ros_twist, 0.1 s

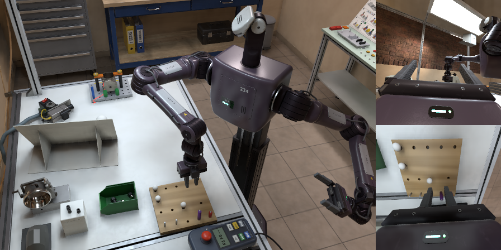R 408 -1 156, 1 3 -100, -85 53 1, 29. L 250 446 318, 45 -69 57, -84 -55 0, 110. Base. Camera 1182 535 1282, -61 -45 -65, -61 79 3

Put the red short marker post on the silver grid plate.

right_twist: {linear: {x: 0.004, y: 0.240, z: -0.122}, angular: {x: -0.10, y: 0.01, z: -0.15}}
right_gripper: {position: 0.029}
left_twist: {linear: {x: -0.002, y: -0.004, z: 0.002}, angular: {x: 0.00, y: 0.00, z: 0.00}}
left_gripper: {position: 0.110}
cmd_vel: {linear: {x: 0.000, y: 0.000}, angular: {z: 0.00}}
